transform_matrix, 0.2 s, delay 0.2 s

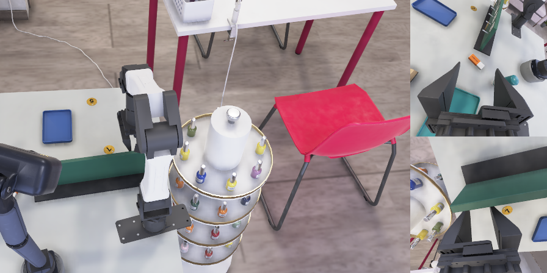R 256 -312 863, -11 2 -99, 10 100 1, 42. L 276 101 901, -5 -83 -56, -98 -6 18, 75. Camera -519 -63 2046, 52 -30 -80, -35 -93 13
right matrix: -0.989 0.098 -0.106 0.256 0.096 0.995 0.023 -0.312 0.108 0.013 -0.994 0.863; gripper: 0.042
left matrix: 0.183 -0.982 -0.054 0.276 -0.559 -0.058 -0.827 0.101 0.809 0.181 -0.559 0.901; gripper: 0.075

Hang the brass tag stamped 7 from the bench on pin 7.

right matrix: -0.978 -0.196 -0.070 0.287 -0.198 0.980 0.012 -0.298 0.066 0.025 -0.998 0.862
